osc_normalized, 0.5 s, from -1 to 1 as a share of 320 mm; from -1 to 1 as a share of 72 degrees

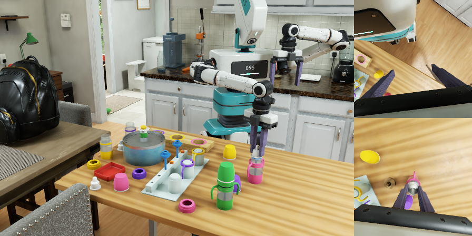R 610 -163 135, 0 0 -100, 89 45 0, 32. L 276 129 316, 0 0 -100, 0 100 0, 128. Base. Camera 1735 -760 715, -92 22 -33, 23 97 0

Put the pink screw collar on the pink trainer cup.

[0.000, 0.000, 0.011, -0.002, -0.003, 0.000, 0.27, 0.000, 0.000, 0.000, 0.000, 0.000, 0.000, -1.00, 0.000, 0.000, 0.000]
